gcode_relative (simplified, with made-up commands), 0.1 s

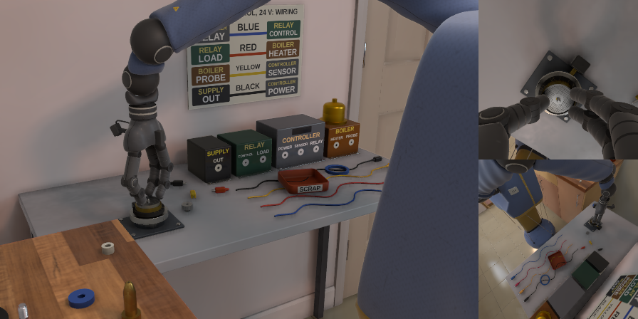R 702 296 841, 0 0 -100, 52 -85 0, 28, tips 0 -24 176, 15 26 178, -15 27 178. Camera -313 679 1295, 80 -50 -33, -53 -85 0

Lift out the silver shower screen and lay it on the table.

G91 G1 X-0.2 Y0.3 Z2.6 A0.0 B0.0 C0.0 S13.1
